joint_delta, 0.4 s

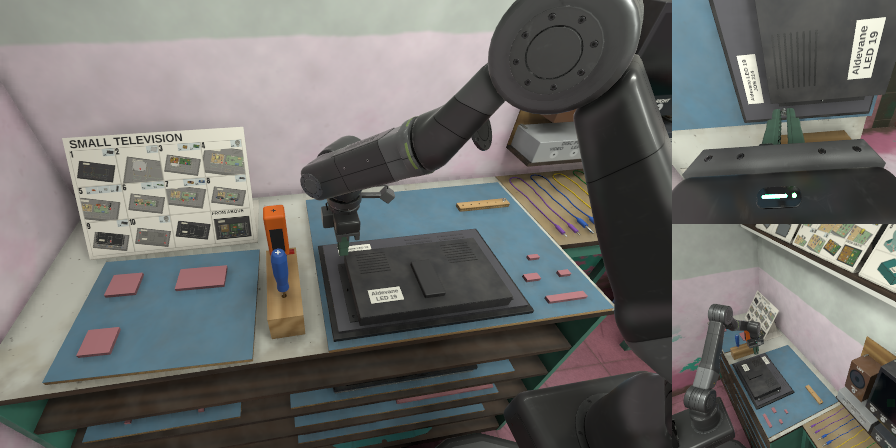R joints -45 50 74 0 56 135, 512 355 99, 0 0 -100, -100 0 0, 8. Torso joints 474. Base. Camera -12 459 637, 74 -12 -66, -16 -99 0

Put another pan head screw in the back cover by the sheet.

R494523501501474505492 B500500500
